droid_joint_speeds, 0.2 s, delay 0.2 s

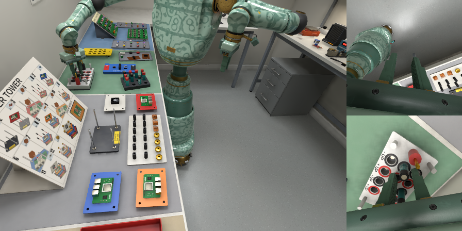R joints 74 40 -90 63 -123 87 -88, 546 -338 942, 0 0 -100, 100 -7 0, 28. L joints 18 85 -12 134 128 -117 -6, 299 366 1116, 0 -1 -100, 100 -1 0, 28. Torso joints 441. Base. Camera 1097 549 1488, -67 -34 -65, -52 85 9

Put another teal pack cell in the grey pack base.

[0.38, 0.35, -0.02, 0.59, -0.03, 0.46, 0.24, 0.75, 0.42, -0.49, -0.41, 0.01, 0.14, -0.55, -0.06, 0.75, 0.003, 0.000, 0.000, 0.00]
